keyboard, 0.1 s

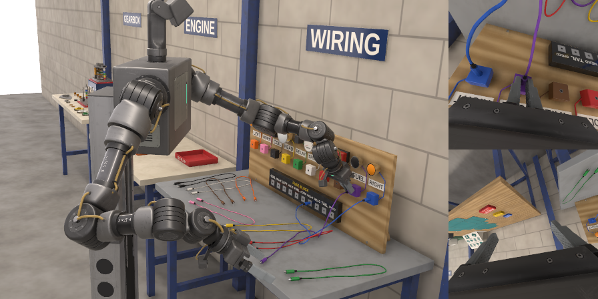R 117 632 1153, 82 57 12, -14 0 99, 110. L 492 654 1803, 56 77 30, -48 0 88, 12. Base. Camera 865, 1 27 96, 100 -3 0

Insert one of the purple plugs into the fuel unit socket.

L> x12
